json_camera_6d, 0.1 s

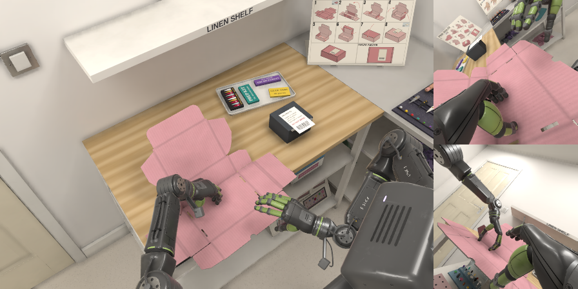R 157 223 1114, -71 12 69, -57 -68 -46, 96, tips 15 -12 123, 21 104 125, 4 107 125, -13 107 122, -28 104 102. L -29 204 1200, 4 65 75, -77 50 -39, 56, tips 15 -11 124, 21 -82 125, 4 -81 125, -13 -83 122, -28 -86 109. Base. Camera 1846, -6 -64 -77
{"right": {"position": [0.157, 0.223, 1.114], "rotation": [-0.417, 0.719, -0.555, -0.568, -0.683, -0.459], "gripper": 0.096, "thumb": [0.015, -0.012, 0.123], "index": [0.021, 0.104, 0.125], "middle": [0.004, 0.107, 0.125], "ring": [-0.013, 0.107, 0.122], "little": [-0.028, 0.104, 0.102]}, "left": {"position": [-0.029, 0.204, 1.200], "rotation": [0.638, 0.564, -0.524, -0.769, 0.503, -0.395], "gripper": 0.056, "thumb": [0.015, -0.011, 0.124], "index": [0.021, -0.082, 0.125], "middle": [0.004, -0.081, 0.125], "ring": [-0.013, -0.083, 0.122], "little": [-0.028, -0.086, 0.109]}, "base": [0.000, 0.000, 0.000]}

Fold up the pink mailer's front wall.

{"right": {"position": [0.148, 0.233, 1.141], "rotation": [-0.348, 0.740, -0.576, -0.501, -0.666, -0.553], "gripper": 0.096, "thumb": [0.015, -0.012, 0.123], "index": [0.021, 0.106, 0.124], "middle": [0.004, 0.107, 0.125], "ring": [-0.013, 0.107, 0.122], "little": [-0.028, 0.104, 0.102]}, "left": {"position": [-0.029, 0.215, 1.210], "rotation": [0.638, 0.560, -0.528, -0.769, 0.494, -0.405], "gripper": 0.057, "thumb": [0.015, -0.011, 0.124], "index": [0.021, -0.083, 0.125], "middle": [0.004, -0.083, 0.125], "ring": [-0.012, -0.083, 0.122], "little": [-0.028, -0.086, 0.109]}, "base": [0.000, 0.000, 0.000]}
